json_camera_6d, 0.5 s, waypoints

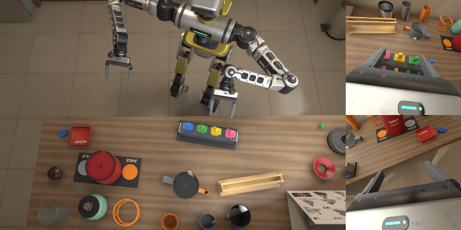R -294 -194 1450, -15 93 32, -98 -19 8, 110. L 234 -6 1318, -13 95 29, -98 -16 7, 90. Base. Camera 2288, -1 -34 -94
{"right": {"position": [-0.294, -0.194, 1.450], "rotation": [-0.133, 0.305, -0.943, -0.979, -0.187, 0.078], "gripper": 0.110}, "left": {"position": [0.234, -0.006, 1.318], "rotation": [-0.113, 0.277, -0.954, -0.984, -0.161, 0.070], "gripper": 0.090}, "base": [0.000, 0.000, 0.000]}

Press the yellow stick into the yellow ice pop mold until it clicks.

{"done": true}
